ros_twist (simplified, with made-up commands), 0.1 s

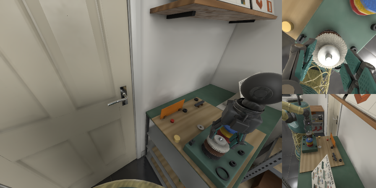R 496 -116 199, 0 0 -100, -9 -100 0, 56. Camera 126 47 562, 70 45 -56, 54 -84 0

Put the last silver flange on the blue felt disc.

twist: {linear: {x: 0.097, y: 0.032, z: 0.140}, angular: {x: 0.00, y: 0.01, z: -0.52}}
gripper: {position: 0.056}
